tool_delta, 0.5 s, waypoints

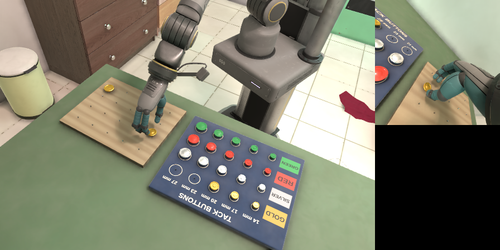R -49 505 435, -2 100 -3, -59 -4 -81, 30, tips 13 18 104, 20 61 105, 5 61 105. Base. Camera 553, 6 75 65, 100 -7 0

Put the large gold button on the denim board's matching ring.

R501500522500500501501t500500500i500500500m500500500 B500500500
